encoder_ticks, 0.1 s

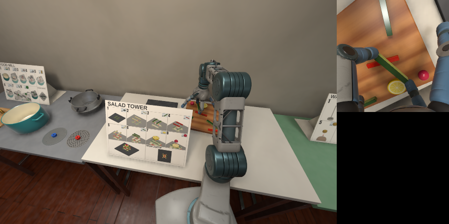R joints 27 -20 27 87 0 66 1, 634 -122 77, 0 0 -100, 99 -14 0, 80, tips 0 -49 157, 107 0 150, 0 50 158, -107 0 151. Torso joints 595. Base. Camera 21 154 669, 70 -8 -71, -12 -99 0
2350,1819,2357,3038,2049,2795,2063,80,0,-49,157,107,0,150,0,50,158,-107,0,151,595,0,0,2048

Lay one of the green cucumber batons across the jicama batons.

2294,1813,2367,3023,2051,2801,2141,65,0,-45,157,107,0,151,0,43,157,-108,0,151,595,0,0,2048
